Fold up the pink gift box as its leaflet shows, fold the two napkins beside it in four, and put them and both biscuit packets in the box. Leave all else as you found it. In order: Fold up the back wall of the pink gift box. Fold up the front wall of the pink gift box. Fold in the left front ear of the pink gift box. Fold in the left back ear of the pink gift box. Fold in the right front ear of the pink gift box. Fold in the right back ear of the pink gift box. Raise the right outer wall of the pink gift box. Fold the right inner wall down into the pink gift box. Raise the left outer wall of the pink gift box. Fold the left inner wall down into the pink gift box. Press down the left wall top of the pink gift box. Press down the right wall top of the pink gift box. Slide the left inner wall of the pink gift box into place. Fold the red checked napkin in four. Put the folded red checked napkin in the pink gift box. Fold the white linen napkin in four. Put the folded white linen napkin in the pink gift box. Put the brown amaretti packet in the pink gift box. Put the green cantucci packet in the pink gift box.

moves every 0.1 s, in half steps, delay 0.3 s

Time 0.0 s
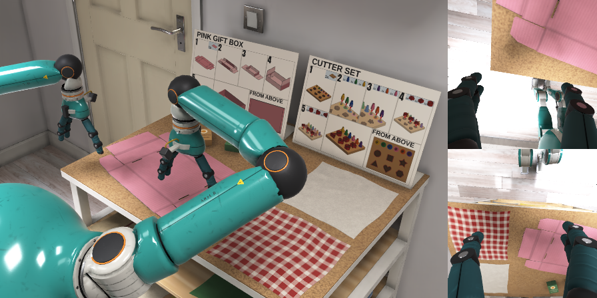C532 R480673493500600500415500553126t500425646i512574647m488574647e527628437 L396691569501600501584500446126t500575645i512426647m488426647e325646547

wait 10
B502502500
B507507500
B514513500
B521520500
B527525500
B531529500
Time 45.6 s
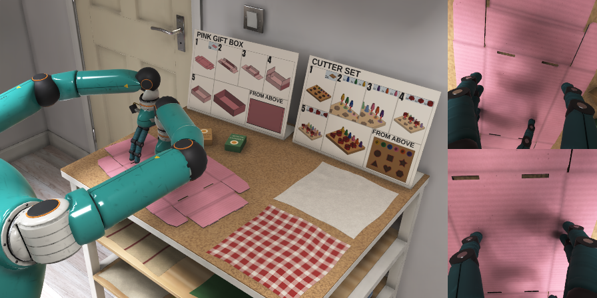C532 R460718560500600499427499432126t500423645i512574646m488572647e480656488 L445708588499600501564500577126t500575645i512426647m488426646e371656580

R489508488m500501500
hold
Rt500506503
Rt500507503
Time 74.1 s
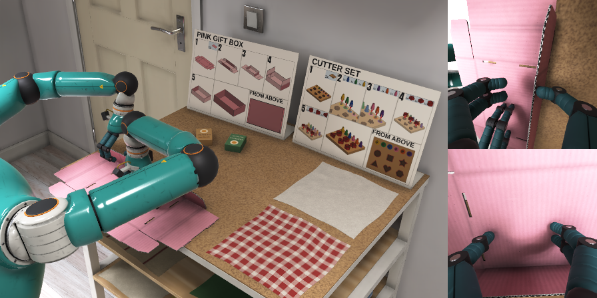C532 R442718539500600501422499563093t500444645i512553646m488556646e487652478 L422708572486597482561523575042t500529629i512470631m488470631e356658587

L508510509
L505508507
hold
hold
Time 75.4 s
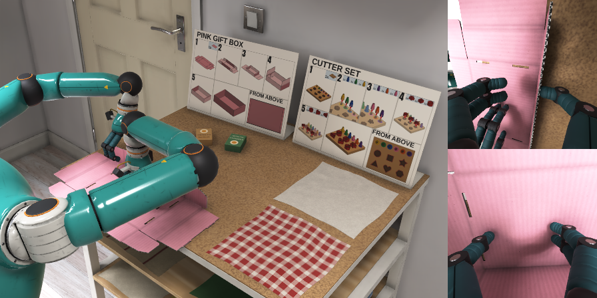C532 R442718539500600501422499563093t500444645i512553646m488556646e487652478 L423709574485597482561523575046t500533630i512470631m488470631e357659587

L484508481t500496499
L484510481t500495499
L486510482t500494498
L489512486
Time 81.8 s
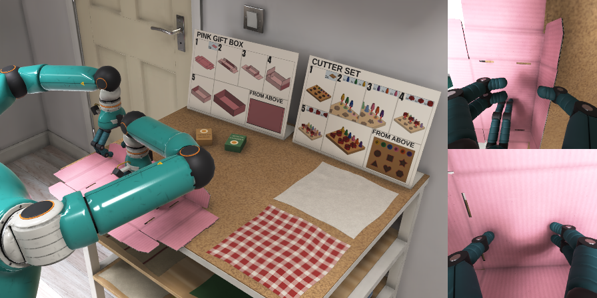C532 R442718539500600501422499563093t500444645i512552646m488556646e484653477 L420700570500600500563500578044t500531630i512470631m488470631e348653586

R527534521t500504501i500498501m500497501 B485500500
R525534522t500505501m500496501 B486500500
R524534518 B487500500
R522534516 B489500500
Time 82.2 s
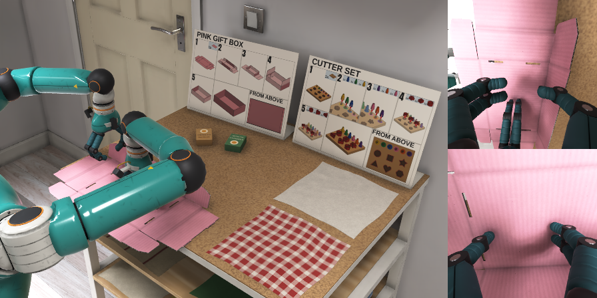C532 R442718539500600501422499563093t500444645i512553646m488556646e480654474 L416700565500600500563500578044t500531630i512470631m488470631e344653582

R519534513 B491500499
R516534509i500497501 B493500499
R513534504 B496500500
Rt500506501m500495501
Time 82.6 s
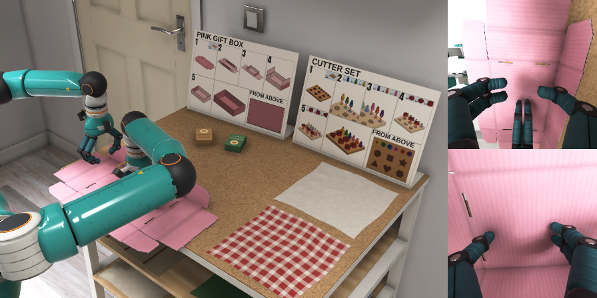C532 R442718539500600501422499563093t500445645i512553646m488557646e475654471 L413700561500600500563500578044t500531630i512470631m488470631e340653577

R508536498i500496501
Rm500494501
R508538498
hold
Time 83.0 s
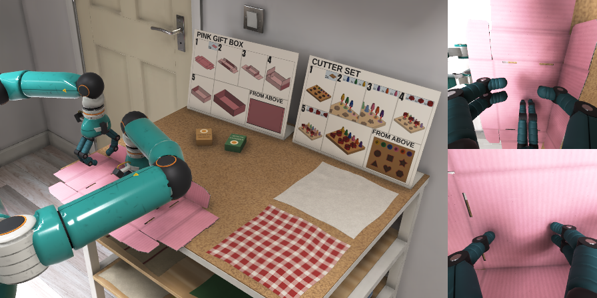C532 R442718539500600501422499563093t500445645i512553646m488557646e473655470 L411700559500600500563500577044t500531630i512470631m488470631e339653576

hold
L497504495502500498500
L489504486504500497500
L486504482505500497500
L486504480507500495500
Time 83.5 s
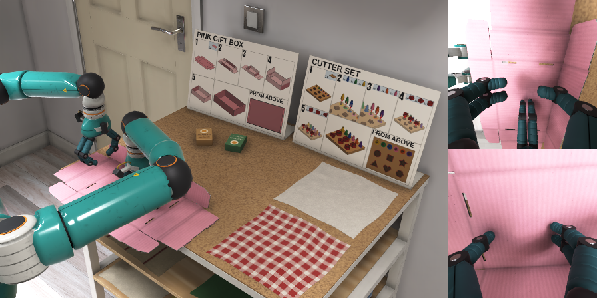C532 R442718539500600501422499563093t500445645i512553646m488557646e473655470 L411700559500600500563500578044t500531630i512470631m488470631e339653576

L484506481507500493500
Rm500495501 L484508479507500495500
L481510475509500494500
L480512473509500492500
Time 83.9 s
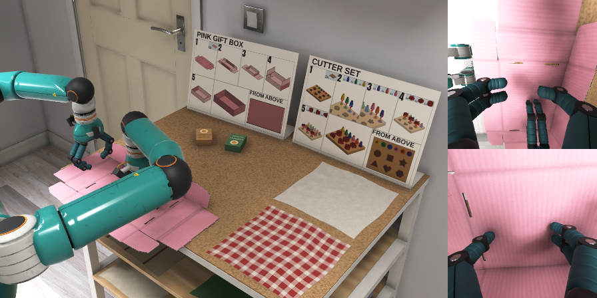C532 R442718539500600501422499563093t500445645i512553646m488557646e473655470 L408701554504600505563493577044t500531630i512470631m488470631e336653576

Rt500505501 L478516472511500492500
L476518470511500492500
L476522472512500489500
L478524472512500489500
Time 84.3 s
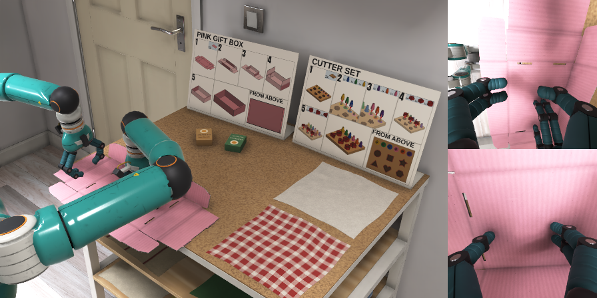C532 R442718539500600501422499563093t500445645i512553646m488557646e473655470 L403703548510599512562484577044t500531630i512470631m488470631e332652577

L480526473512500489500
L481528475512500489500
L481532477509500494500
L484536479505500497500e510510500
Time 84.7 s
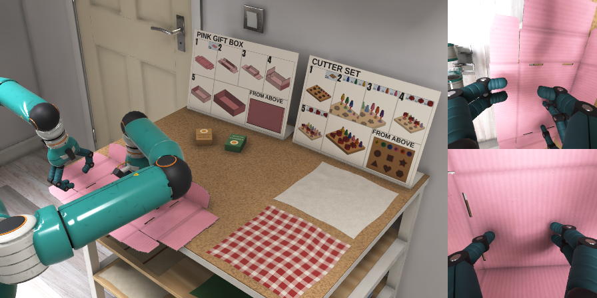C532 R442718539500600501422499563093t500445645i512553646m488557646e473655470 L398707542518596522560471574044t500531630i512470631m488470631e330654578

Ri500497501 L487540484e510516498
L491542487
L497542495
L500540502
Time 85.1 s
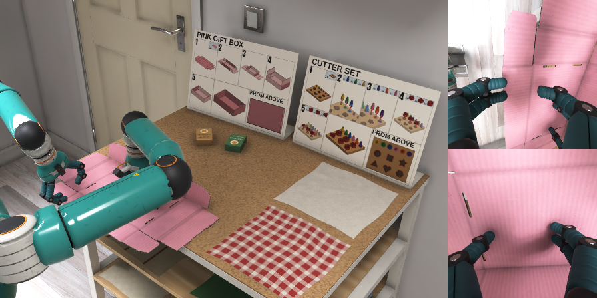C532 R442718539500600501422499563093t500445645i512553646m488557646e473655470 L394714536523593529558463572044t500531630i512470631m488470631e332656578

L505532507
L508522509
L511512512
L514506518
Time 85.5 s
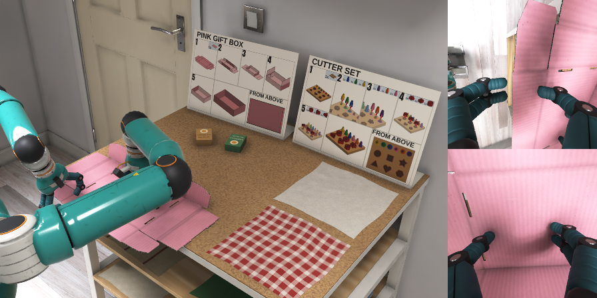C532 R442718539500600501422499563093t500445645i512553646m488557646e473655470 L392722535523593528558464572044t500531630i512470631m488470631e333662578

L518504521
L518502521
L513502516
hold
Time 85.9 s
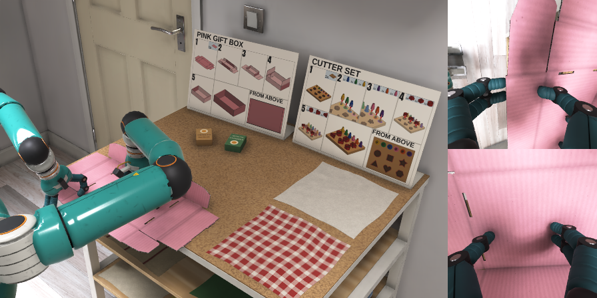C532 R442718539500600501422499563093t500445645i512553646m488557646e473655470 L395724538523593528559464572044t500531630i512470631m488470631e332664578

hold
hold
L502498502498500500500
L502494502
L503492504498500502500
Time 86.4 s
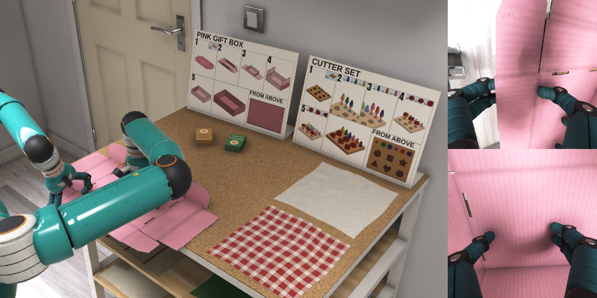C532 R442718539500600501422499563093t500445645i512553646m488557646e473655470 L396724540523593528559464572044t500531630i512470631m488470631e332664578

L503490504496500503500
L505488503495500503500
L505486505495500505500
L505482505495500505500i500501499m500501499
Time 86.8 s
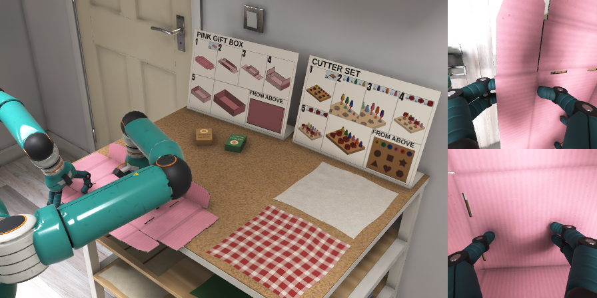C532 R442718539500600501422499563093t500445645i512553646m488557646e473655470 L396723540522594527559465573044t500531630i512470631m488470631e332663578

L505478507495500503500e498480498
L508478509495500503500e498476498
L508480509495500505500i500503498m500503498
L510480508495500505500
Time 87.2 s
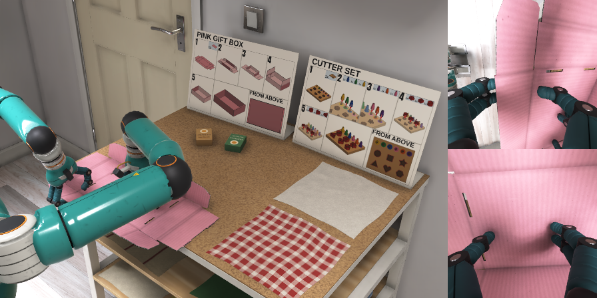C532 R442718539500600501422499563093t500445645i512553646m488557646e473655470 L397719540520595524560469574046t500531630i512468632m488468632e331661578

L508482509495500505500i500504498m500504498
L508486511
L508488511496500503500i500505497m500505497
L508490509495500503500
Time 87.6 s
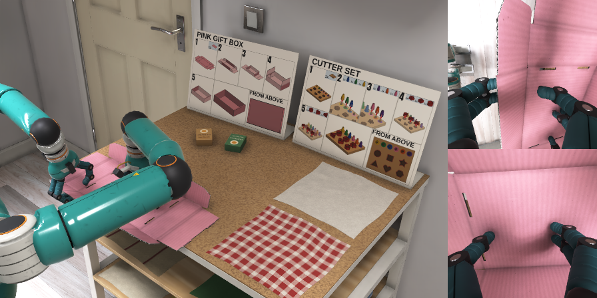C532 R442718539500600501422499563093t500445645i512553646m488557646e473655470 L398716541517596521560473575046t500531630i512468632m488468632e331658578

L507492507
L507496507498500502500m500505498
L505498505i500505498m500505498
hold
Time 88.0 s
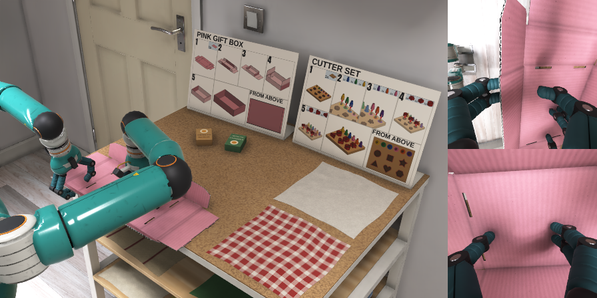C532 R442718539500600501422499563093t500445645i512553646m488557646e473655470 L398713543516597519561475575045t500531630i512469631m488469631e330657578

Li500505498
hold
hold
L505498505
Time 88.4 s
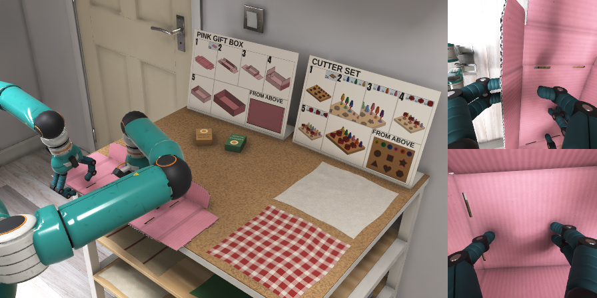C532 R442718539500600501422499563093t500445645i512553646m488557646e473655470 L399713543516597519561476575044t500531630i512470630m488470630e330656578

L508494509
L511492512
L511492512
L513490516
L516490517
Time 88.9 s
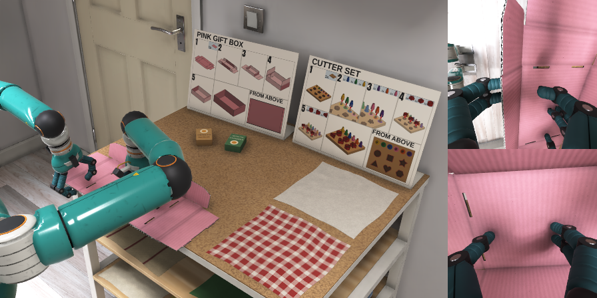C532 R442718539500600501422499563093t500445645i512553646m488557646e473655470 L399713543515597519561476575044t500531630i512470630m488470630e330656578

L518492521
L521494522
L521496524
L522498526m500505499
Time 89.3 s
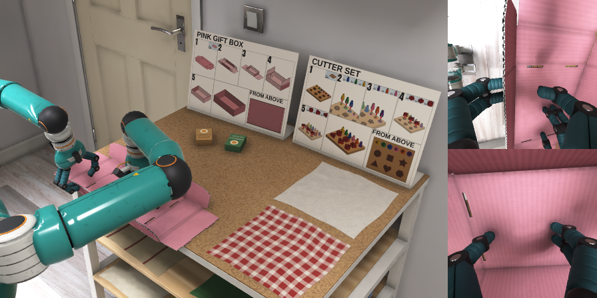C532 R442718539500600501423499563093t500445645i512553646m488557646e473655470 L401711546515597519561476575044t500531630i512470630m488470630e331655578

L522502526
L521506524
L519508523i500504499
L516510521
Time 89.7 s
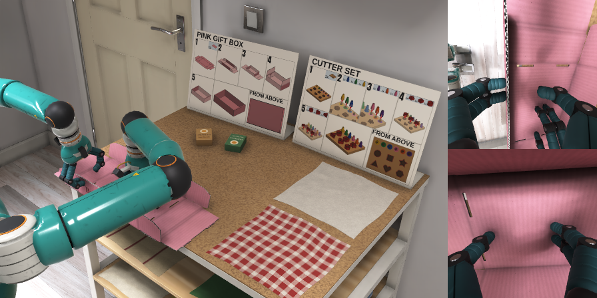C532 R442718539500600501423499563093t500445645i512553646m488557646e473655470 L404709550515597519561476575044t500531630i512470630m488470630e331655578

L516512519
L513514516i500503500m500504499
L511514514
L511512512
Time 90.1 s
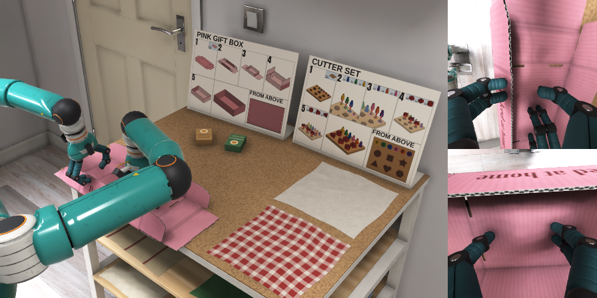C532 R442718539500600501423499563093t500445645i512553646m488557646e473655470 L408710554515597518561476575043t500531630i512471630m488470630e332656578

L508510509i500502500
hold
hold
Li500501501m500502500
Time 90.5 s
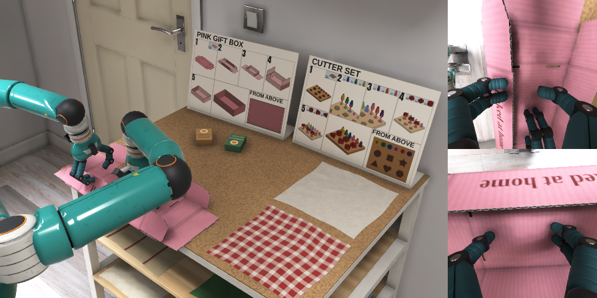C532 R442718539500600501423499563093t500445645i512553646m488557646e473655470 L409711556515597518561476575043t500531630i512471630m488471630e333657577

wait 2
L500502502i500500501m500501500
L498498498
L495494493
L489490488m500500501
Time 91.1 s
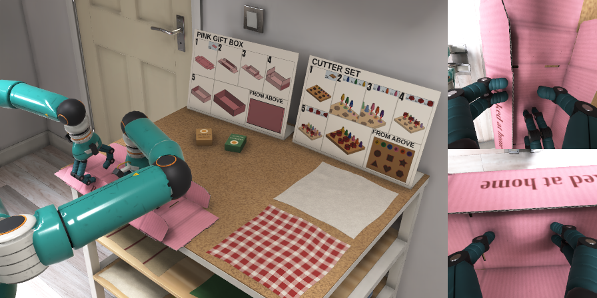C532 R442718539500600501423499563093t500445645i512553646m488557646e473655470 L409711556515597518561476575043t500531630i512471630m488472630e333657577

L484490483i500500499m500499500
L481496477i500500499
L478502474
L478508474e492492502
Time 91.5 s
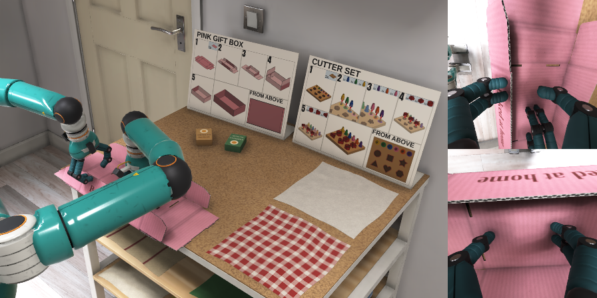C532 R442718539500600501423499563093t500445645i512553646m488557646e473655470 L408709554515597519561476575043t500531630i512471631m488471631e332655578

L481512477
L484512481
L489512486
L494510491
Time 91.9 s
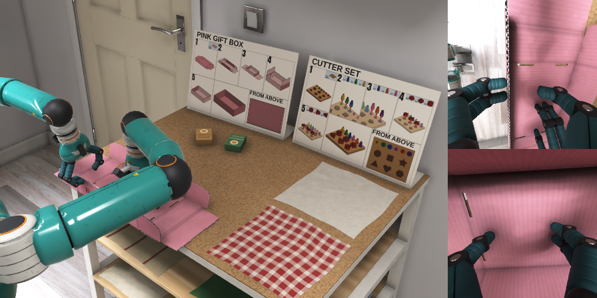C532 R442718539500600501423499563093t500445645i512553646m488557646e473655470 L403708548516597519561476575044t500531630i512470630m488470630e331654578

L497508496
hold
hold
hold
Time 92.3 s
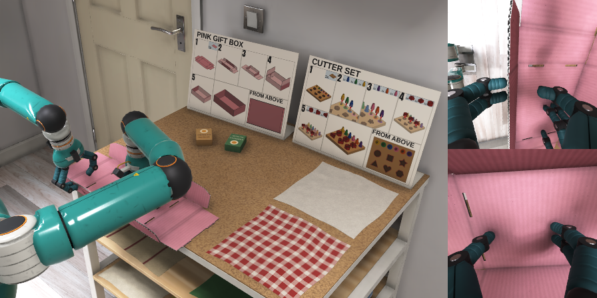C532 R442718539500600501423499563093t500445645i512553646m488557646e473655470 L400710544515597519561476575044t500531630i512470630m488470630e331654578

L494506511498506502500
L482512520496514503500
L471518528495522505500
L464520534495528505500
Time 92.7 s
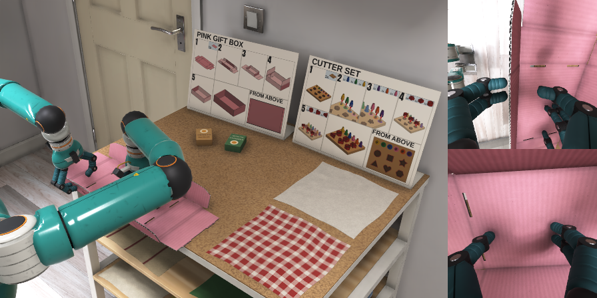C532 R442718539500600501423499563093t500445645i512553646m488557646e473655470 L399710544515597518562476575044t500531630i512470630m488470630e330655578

L460522536495530505500
L460522536493528507500
L467518531495524505500
L479512527496518503500
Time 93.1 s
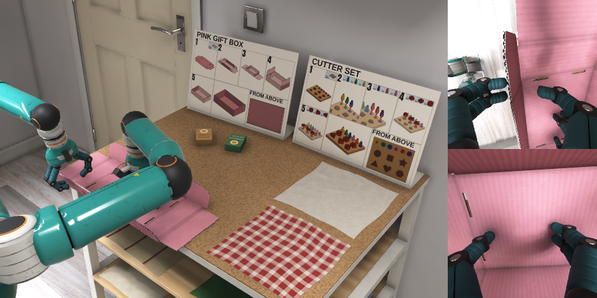C532 R442718539500600501423499563093t500445645i512553646m488557646e473655470 L392713550515598513575480563044t500531630i512470630m488470630e320656579

L496504523498514502500
L510498520498514502500
L518496517500514502500
L517496513500514500500
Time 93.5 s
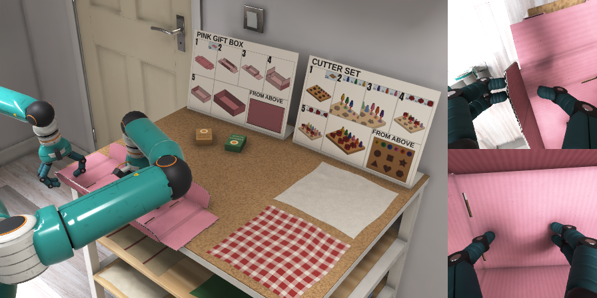C532 R442718539500600501423499563093t500445645i512553646m488557646e473655470 L385716556513599508585485551044t500531630i512470630m488470630e308656579

L517496513500518500500
L517494513500520500500
L523494512500522500500e512490500
L527494513500524500500e518496500
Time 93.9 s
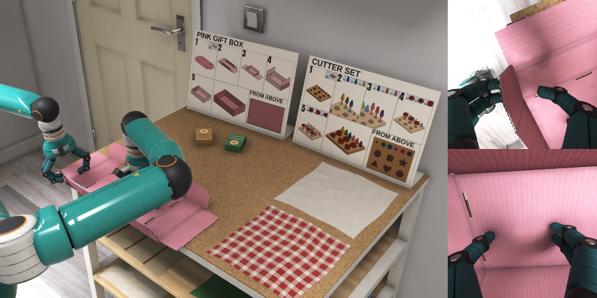C532 R442718539500600501423499563093t500445645i512553646m488557646e473655470 L388715559514599506590485541044t500531630i512470630m488470630e309656579

L531494510500528500500e521502502
L530494506498532500500e523506502
L534490505500534500500e525502501
L535492501500534500500e527502501
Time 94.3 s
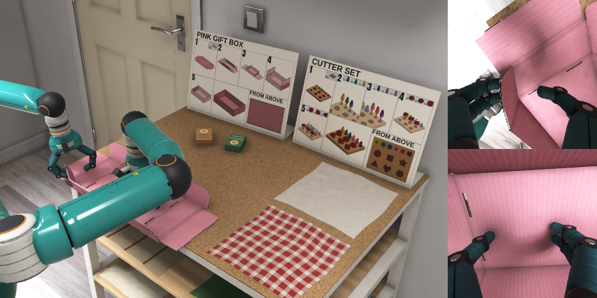C532 R442718539500600501423499563093t500445645i512553646m488557646e473654470 L392714560514599504596485524044t500531630i512470631m488470630e312655579

L534496495500536500500e529504500
L535496493500536500500e532498498
L533498489498536500500m500501500e532502498
L532498485498536500500
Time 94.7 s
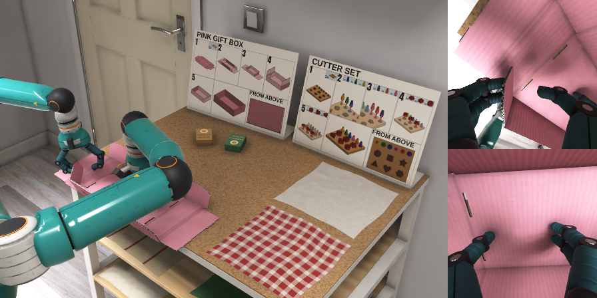C532 R442718539500600501423499563093t500445645i512553646m488557646e473655470 L399711560515599500599485499044t500531630i512470630m488469631e317657579

L527502482500534500500
L527498482500532498500
L523502481500528500500
L521502482500526500500
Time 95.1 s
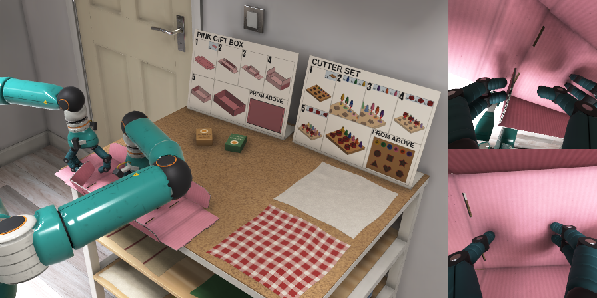C532 R442718539500600501423499563093t500445645i512553646m488557646e473655470 L405710557514599496595485472044t500531630i512470630m488469631e324657579

L517502482500524500500m500502500
L515502483498520500500
L511504485498518500500
L510504488500516500500
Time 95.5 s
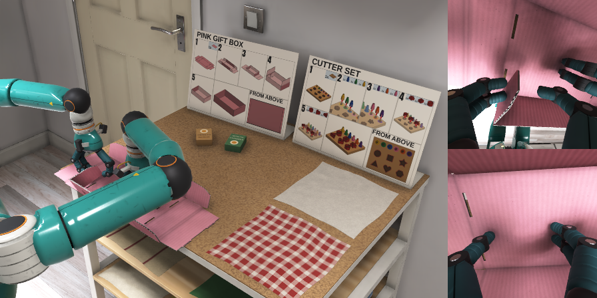C532 R442718539500600501423499563093t500445645i512553646m488557646e473655470 L410710552513599493587485452044t500531630i512470630m488469631e330658578

L508504488500514500500
L508504490500512500500m500502499
L505504495
hold
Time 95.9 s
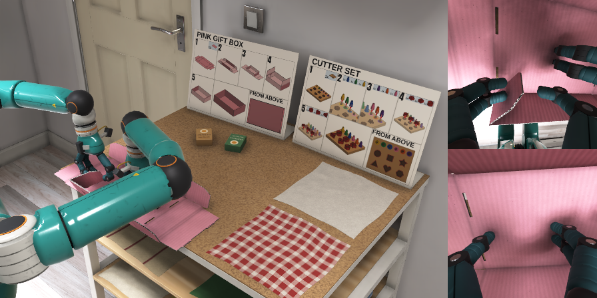C532 R442718539500600501423499563093t500445645i512553646m488557646e473655470 L411710549512599491579485441044t500531630i512470630m488470631e333659578

hold
hold
Lm500501500
hold
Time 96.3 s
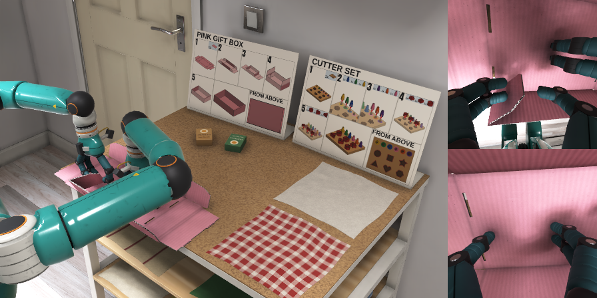C532 R442718539500600501423499563093t500445645i512553646m488557646e473655470 L412710547512599491577485438044t500531630i512470630m488471630e334659577

hold
L500502510
L493500518
L484500524m500500501
L478502525m500499500
L474504525
L470504524
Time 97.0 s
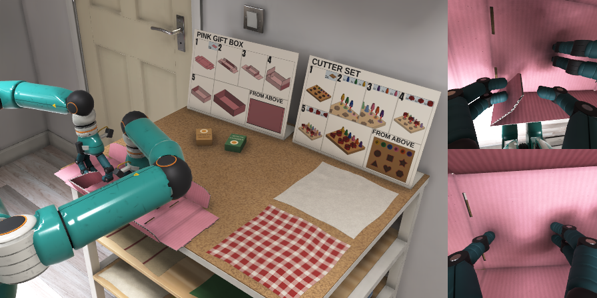C532 R442718539500600501423499563093t500445645i512553646m488557646e473655470 L411710549512599491577485438043t500531630i512470630m488471630e333659578

L465506521
L467506517
L482506510
L497504505
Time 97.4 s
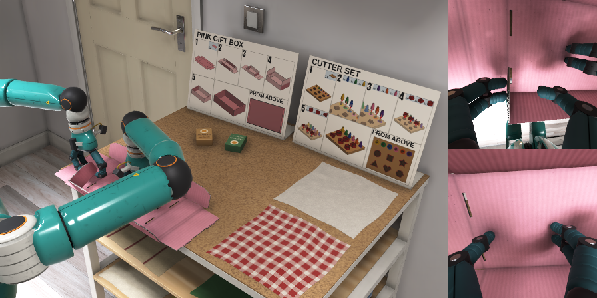C532 R442718539500600501423499563093t500445645i512553646m488557646e473655470 L405710554512599491577485438044t500531630i512470630m488470630e326659579

hold
hold
L499498516
L500494531498502500500
L505494536498504500500
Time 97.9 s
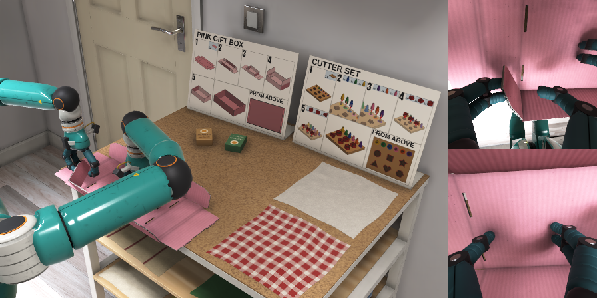C532 R442718539500600501423499563093t500445645i512553646m488557646e473655470 L400711556512599491577485438044t500531630i512470630m488470630e320659579

L511494535500508502500e504488499
L517492533500514502500e514492499
L519490533500518500500e516498499
L521492535500520500500
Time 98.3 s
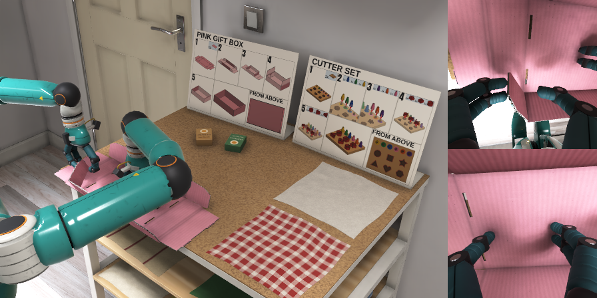C532 R442718539500600501423499563093t500445645i512553646m488557646e473655470 L399709560512599490576484437044t500531630i512470630m488470630e319658579

L524490536500522500500
L525492536500526500500
L528490537500528500500
L526490538500528500500
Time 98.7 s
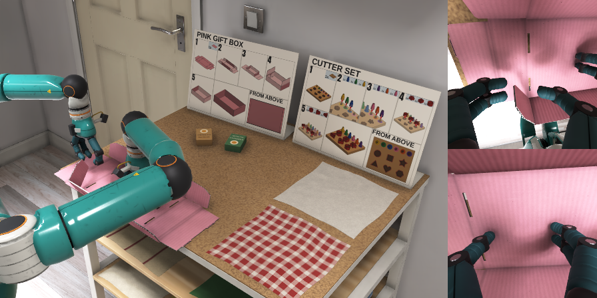C532 R442718539500600501423499563093t500445645i512553646m488557646e473655470 L403707567510599489568485428044t500531630i512470630m488470630e323657579

L526490538500530500500
L525492536500532500500
L525496536500534500500
L525500536502534500500
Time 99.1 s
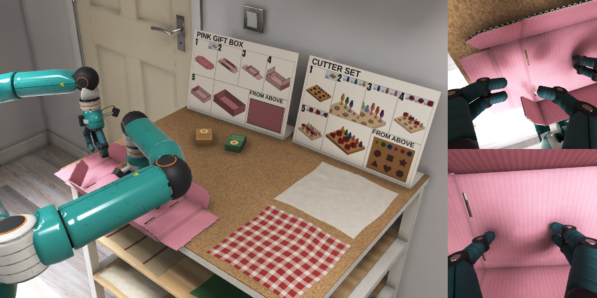C532 R442718539500600501423499563093t500445645i512553646m488557646e473655470 L407704574507599487551485416044t500531630i512470630m488470630e329657578

L524502536502532500500
L520504537500532500500
L517508535500532500500
L515510532500530500500
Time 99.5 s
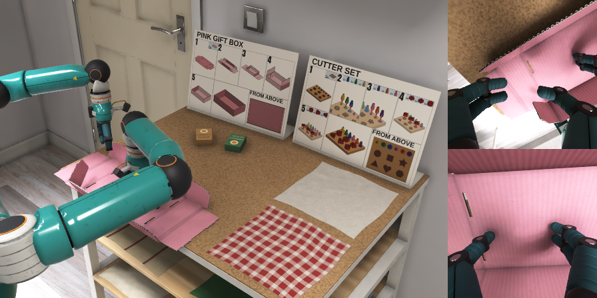C532 R442718539500600501423499563093t500445645i512553646m488557646e473655470 L412702582504599485529485405044t500531630i512470630m488470630e337657576

L512510528500528500500
L511512522502526500500
L507514515502524500500
L504522507500516500500
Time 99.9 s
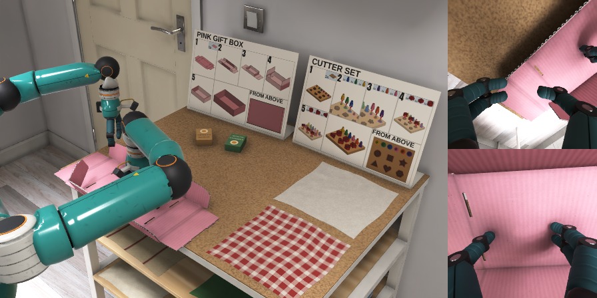C532 R442718539500600501423499563093t500445645i512553646m488557646e473655470 L415703589501599484506484401044t500531630i512470630m488470630e345657574

L501532504500508500500
L500542500
L500544498
L495542497
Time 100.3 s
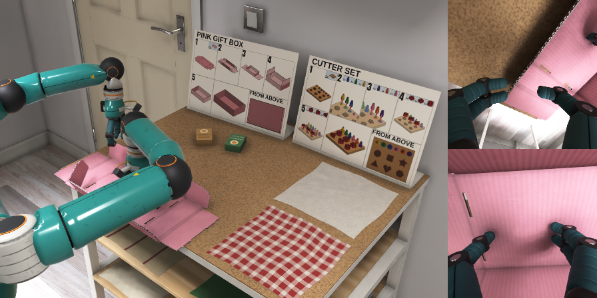C532 R442718539500600501423499563093t500445645i512553646m488557646e473655470 L416706591499599485489485402044t500531630i512470630m488470630e348658573

L495534495
L497522496
hold
hold
